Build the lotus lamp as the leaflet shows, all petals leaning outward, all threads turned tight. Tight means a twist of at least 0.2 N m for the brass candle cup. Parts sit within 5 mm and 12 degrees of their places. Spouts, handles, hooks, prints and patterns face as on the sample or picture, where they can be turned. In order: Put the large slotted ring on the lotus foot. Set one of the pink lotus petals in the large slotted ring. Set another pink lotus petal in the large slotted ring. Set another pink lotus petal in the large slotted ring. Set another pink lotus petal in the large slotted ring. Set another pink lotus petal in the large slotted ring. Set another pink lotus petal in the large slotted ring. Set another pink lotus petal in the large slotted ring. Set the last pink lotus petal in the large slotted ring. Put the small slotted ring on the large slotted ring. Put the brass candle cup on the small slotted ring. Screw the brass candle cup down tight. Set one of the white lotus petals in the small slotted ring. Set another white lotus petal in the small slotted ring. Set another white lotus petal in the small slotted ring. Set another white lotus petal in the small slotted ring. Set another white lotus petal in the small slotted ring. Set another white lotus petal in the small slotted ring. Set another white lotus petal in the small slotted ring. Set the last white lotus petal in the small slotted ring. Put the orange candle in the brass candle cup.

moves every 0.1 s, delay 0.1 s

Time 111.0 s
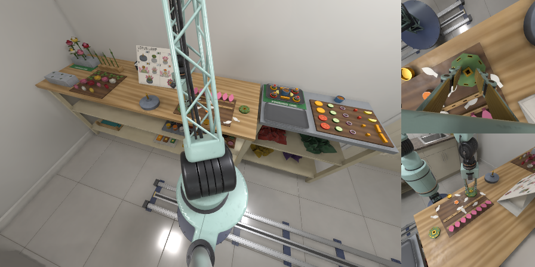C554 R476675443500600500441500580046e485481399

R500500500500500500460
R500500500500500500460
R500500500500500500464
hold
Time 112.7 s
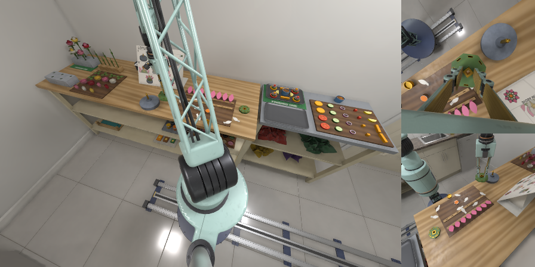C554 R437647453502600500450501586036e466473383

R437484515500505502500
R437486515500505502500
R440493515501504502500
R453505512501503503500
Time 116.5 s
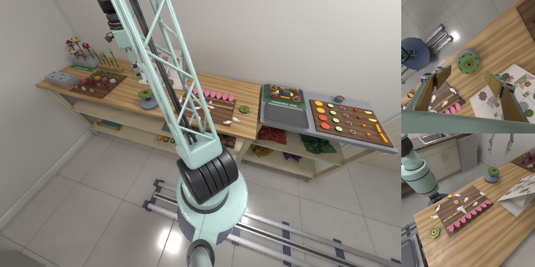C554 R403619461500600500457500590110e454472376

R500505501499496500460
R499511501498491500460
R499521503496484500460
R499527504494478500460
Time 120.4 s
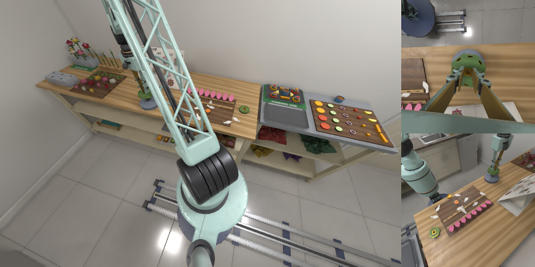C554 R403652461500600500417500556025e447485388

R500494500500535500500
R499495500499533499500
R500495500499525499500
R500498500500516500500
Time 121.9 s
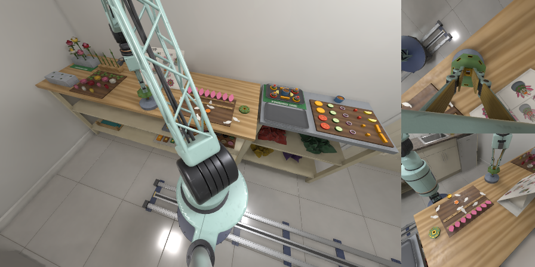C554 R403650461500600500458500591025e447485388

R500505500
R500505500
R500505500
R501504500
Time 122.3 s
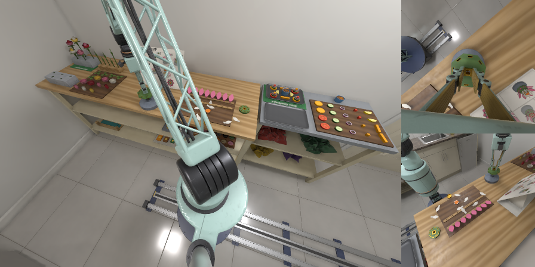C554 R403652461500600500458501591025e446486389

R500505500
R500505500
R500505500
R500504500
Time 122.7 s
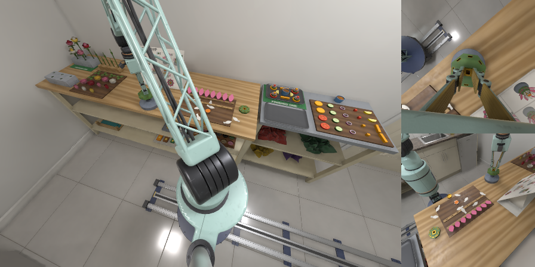C554 R403655461501600499458501591025e446487390

R500502500
hold
hold
hold
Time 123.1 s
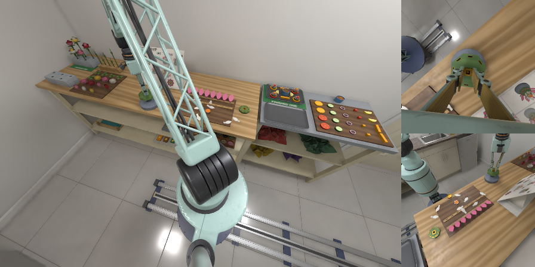C554 R403656461500600500458501591025e446488390

R500506500
R500512500
R500517500
R500515500
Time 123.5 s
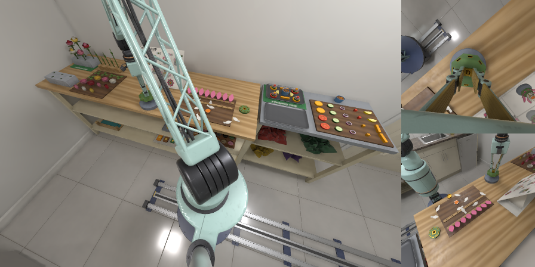C554 R403660461500600500458500591025e445490392

R500512500
R500508500
R500503500501500501500
R500501500501500501512
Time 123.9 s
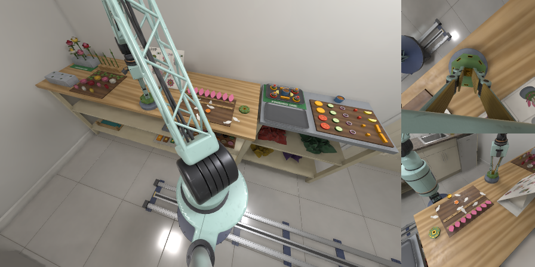C554 R403664461500600500458500591026e444492393

R500500500500500500500
hold
hold
hold
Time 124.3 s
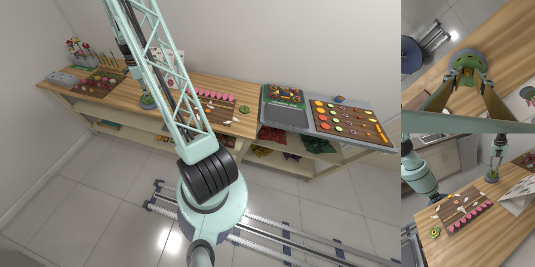C554 R403664461500600500458500591038e444492393

hold
R500499500
R500491500
R500482501
R500472501
R504469502499501500506
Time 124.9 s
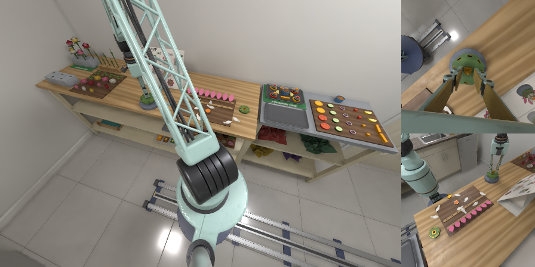C554 R403656461500600501458499591038e446488390

R519473510499507499500
R535480519499516499500
R546492526498529499500
R550500528497540498500
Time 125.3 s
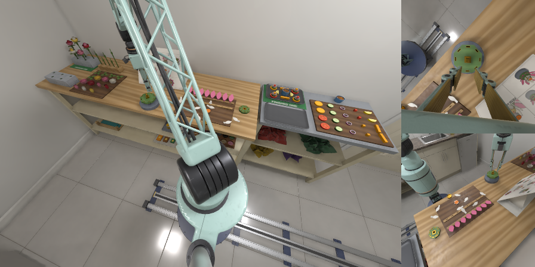C554 R418648469500600499487502599044e455484391

R550506529497546497500
R550509528498548496500
R549509527498548496500
R550510527498548496500
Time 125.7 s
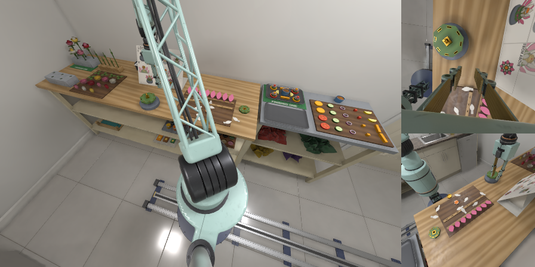C554 R436651479501600494547505588044e466489401

R550510528499548496500
R550511527499548496500
R549511526499547497500
R550513525498547497500
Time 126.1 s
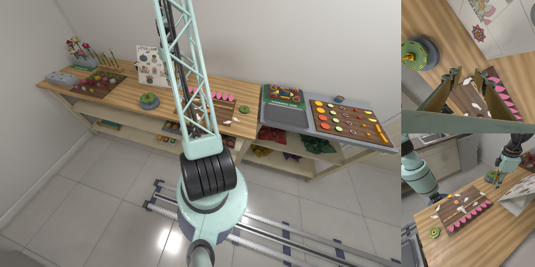C554 R457656491499599489593504536044e479496411

R550513524499546497500
R549515523499542496500
R546517517499532497500
R539519510500520498500
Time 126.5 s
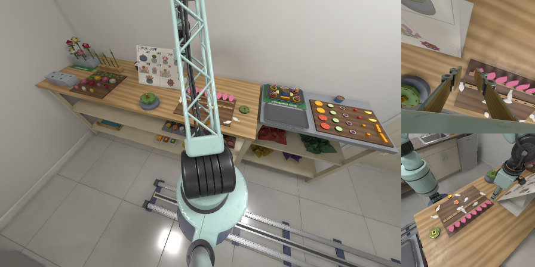C554 R478662499496599487597501477044e492504419

R523516499501510499500
R508511492
R500506492
hold
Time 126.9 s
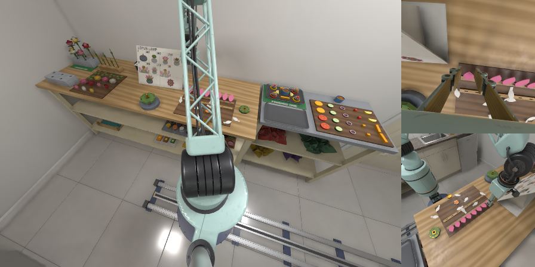C554 R484667498495599488595501468044e496505421

hold
R500500500
hold
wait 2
R498504494
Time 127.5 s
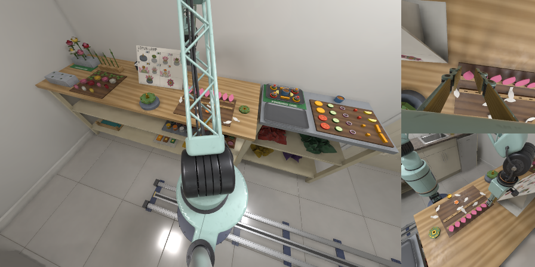C554 R484667498496599488595500469044e496505420

R497507488
R496509485
R497508485501499499500
R497507488
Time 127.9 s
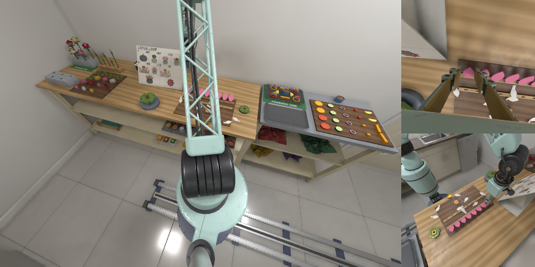C554 R483670493496599489595500469044e494503419

R497505491
R498503496
R499501498499500501460
R501500500499500501460
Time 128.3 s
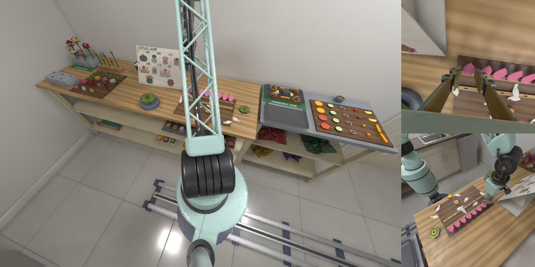C554 R482672490496599489595500469044e494502419

R502500500499500500460
R501500499500500500460
hold
hold
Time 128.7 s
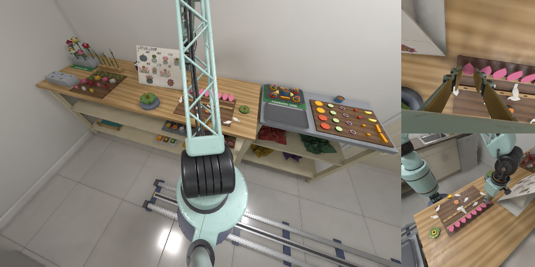C554 R482672490496599489595500469038e494502419

hold
hold
R500499500
R500493500
R499485500
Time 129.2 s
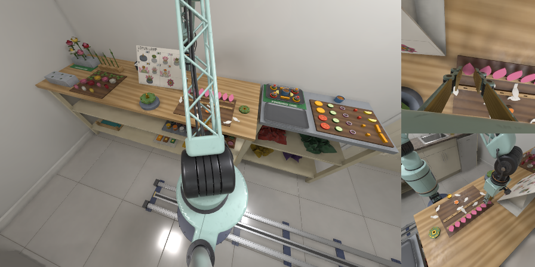C554 R482671490496599489595500469038e494502418

R492475500
R482470498
R465469494501500499500
R450474490502501499500
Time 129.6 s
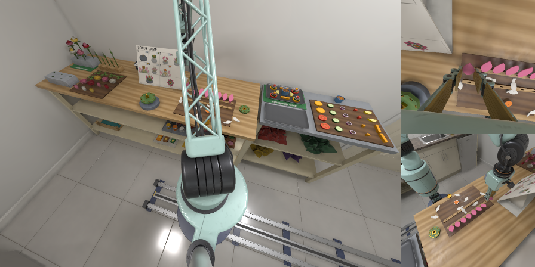C554 R475659489496599490595501469038e490495412

R441478489502501498500
R438482488502501499500
R437484487503501500500
R436486486503501501500
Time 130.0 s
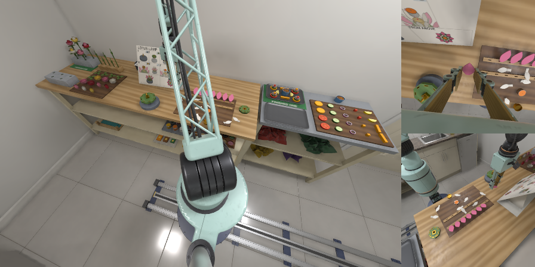C554 R449651484499600494595499468038e474489404

R436488486503501501500
R436491487503501500500
R437494487503500500500
R440500488
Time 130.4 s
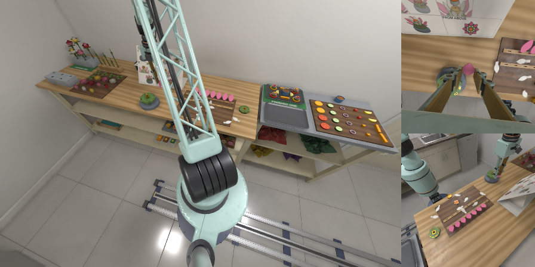C554 R422647479501600499594499467038e459488397

R454511491501500501500
R471519494
R487521497
R496517499
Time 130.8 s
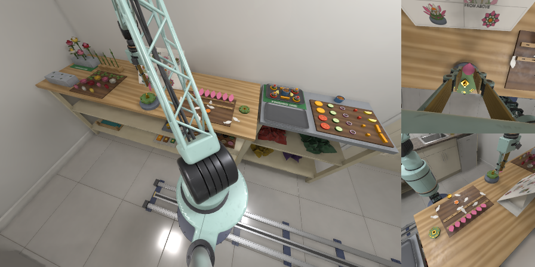C554 R408654476501600499594499467038e449492397

R501509500
hold
R501500500
R500500501501500500500
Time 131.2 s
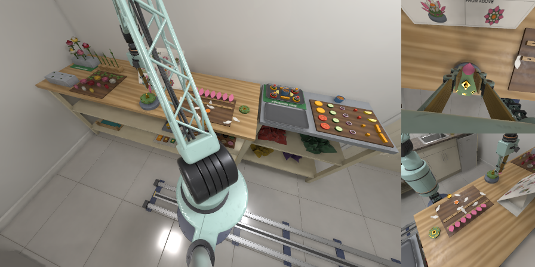C554 R408655476500600500594500466038e450493398

hold
hold
hold
R500501500
R500503500499501501500
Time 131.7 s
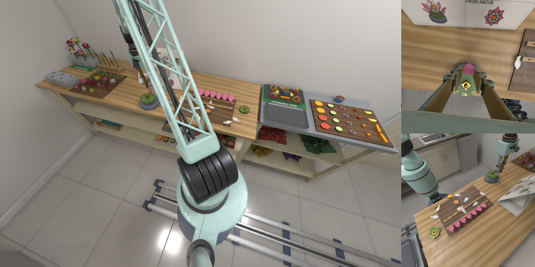C554 R408655476500600500594500467038e449493397

R500505500499502501500
R501506500
R501506500
R500506500
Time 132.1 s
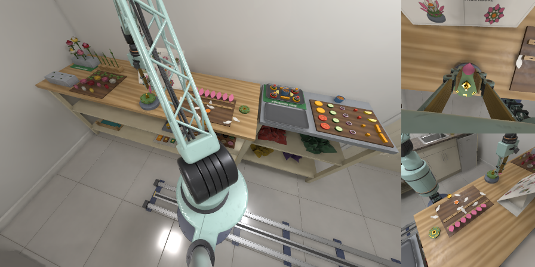C554 R408657476499600499594501465038e450494399

R500506500
R500505500
R500504500
R500502500
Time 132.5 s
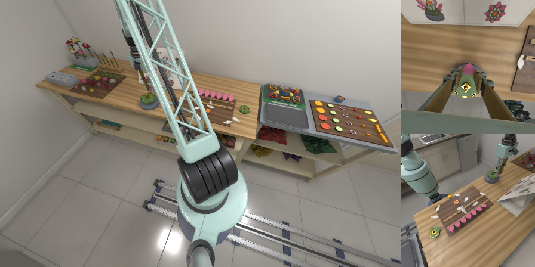C554 R408660476499600499594501465038e449495400

R500501500
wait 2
R500501500500500500510
R500501500500500500507
hold
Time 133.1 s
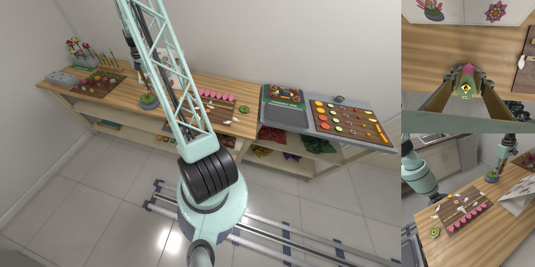C554 R408660476499600499594501465038e449495400

hold
hold
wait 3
R500495500
R500487500
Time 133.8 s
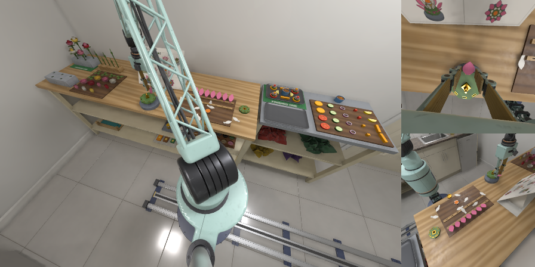C554 R408660476499600499594501465045e449495399

R503479501
R508473503
R522476507
R541484513499500500500
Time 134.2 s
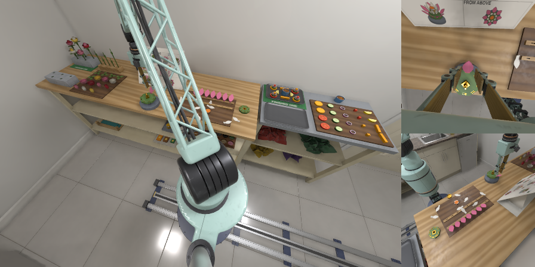C554 R410651477499600500594501465045e454490396

R555495517498499501500
R561503519497499501500
R561507518497499500500
R561510518497499500500
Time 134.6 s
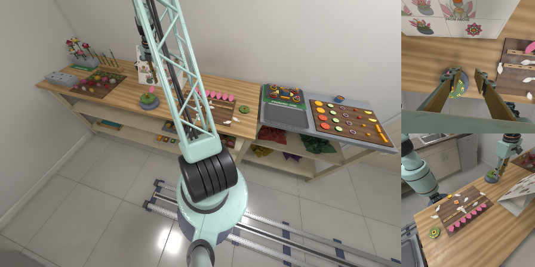C554 R433649484497600497594502466045e468489402

R561511518497499500500
R561511518497499499500
R560513518498499499500
R560513517498499499500
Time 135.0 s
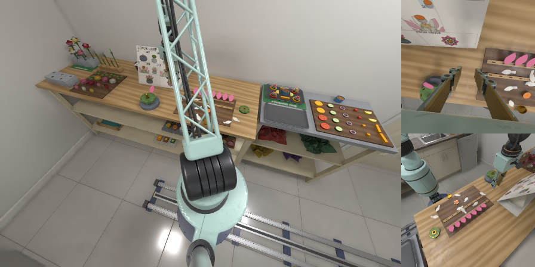C554 R459654491496600492595501468045e483494410

R561515515498499499500
R560515515498499499500
R556517510
R548519503500500499500
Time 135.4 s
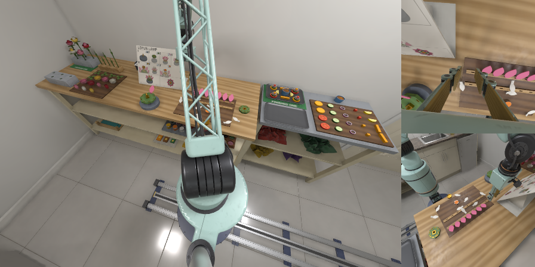C554 R487661497495599488595501469045e498500417

R533518495500500499500
R516514490
R503509491
R499503494
